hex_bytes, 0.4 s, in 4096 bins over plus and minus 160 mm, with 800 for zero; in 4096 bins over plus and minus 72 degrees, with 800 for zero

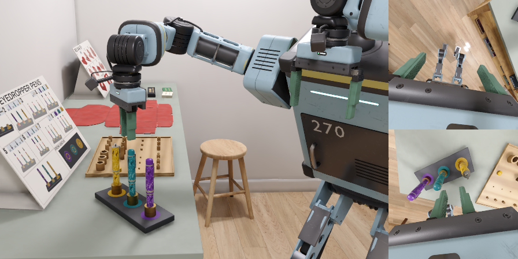R -159 330 931, 0 100 -1, -55 0 83, 26. L 259 200 757, 0 100 0, -71 0 71, 110. Base. Camera 526, 1 32 95, 100 -2 0

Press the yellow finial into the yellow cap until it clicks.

6D5C9796F8047F6865C30800800800800800800000800800800
